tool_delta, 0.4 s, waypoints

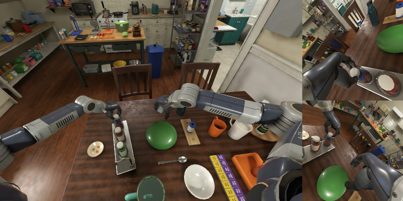R 57 489 390, 0 100 0, -56 0 83, 56, tips 15 11 125, 24 82 126, 6 83 126, -10 40 66, -22 39 60. L -222 595 449, 0 100 0, -52 0 -86, 24, tips 13 -27 124, 25 -65 125, 6 -66 125, -10 -40 60, -21 -40 54. Base. Camera 777, 0 71 70, 100 0 0

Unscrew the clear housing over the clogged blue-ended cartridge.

R500499500500500500499t500500500i500500500m500500500r500500500l500500500 L501501501499500434485t509458480i496523491m499522490r500499497l500499497 B500500500
